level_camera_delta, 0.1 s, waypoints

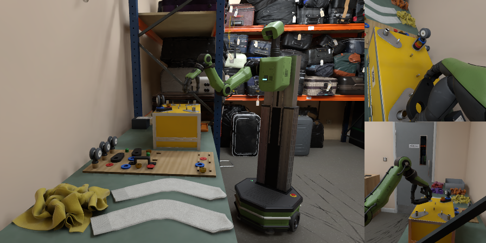R 61 99 1429, -6 99 8, -76 1 -65, 89, tips 15 -3 124, 24 100 125, 6 101 125, -10 43 56. Base. Camera 391, 0 20 98, 100 0 0

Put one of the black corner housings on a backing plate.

R500501500500500500485t501532499i498480502m502484500r500500500 B500500500
